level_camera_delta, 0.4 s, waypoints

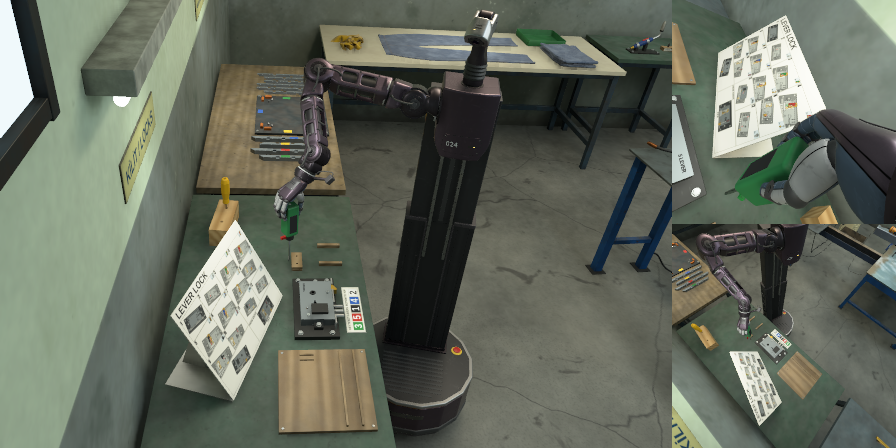R -64 1018 1469, 0 100 0, -79 0 -61, 36, tips 13 14 105, 17 63 105, 3 63 105, -11 62 102, -23 58 92. Base. Camera 1270, 4 58 81, 100 -7 0

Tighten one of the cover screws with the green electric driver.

R589511429500473500485t501533489i500481495m500490497r500495499l500500500 B500500500
